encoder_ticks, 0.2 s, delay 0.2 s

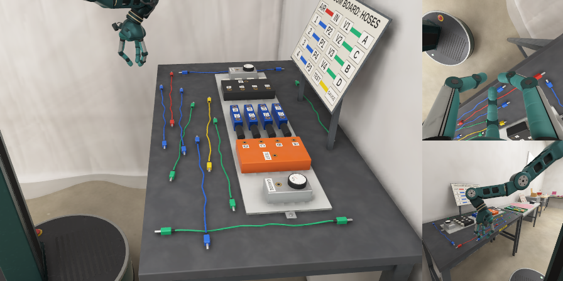R joints -27 39 41 19 -115 30, 440 225 104, 1 0 -100, 100 0 1, 25, tips 0 -21 152, 18 10 152, -18 10 152. Torso joints 844. Base. Camera 119 -1175 647, 35 76 -54, 91 -42 0
1737,2488,2513,2264,739,2387,25,0,-21,152,18,10,152,-18,10,152,844,0,0,2048

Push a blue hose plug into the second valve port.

1737,2485,2520,2264,736,2389,25,0,-21,152,18,11,152,-18,11,152,844,79,0,2048
